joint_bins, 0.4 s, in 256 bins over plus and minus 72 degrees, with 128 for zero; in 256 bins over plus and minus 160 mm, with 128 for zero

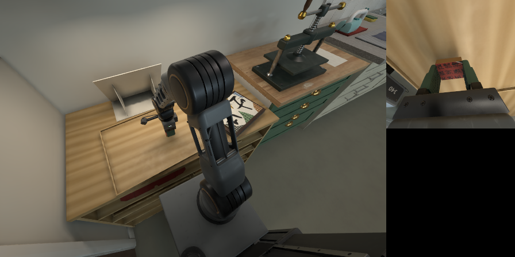R joints -6 21 120 0 39 -80, 443 42 64, 0 0 -100, 100 -6 0, 48. Torso joints 448. Base. Head -27 54. Camera 5 133 666, 52 -27 -81, -46 -89 0

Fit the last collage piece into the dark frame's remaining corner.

145 128 127 129 129 176 123 128 128 128 128 128 128
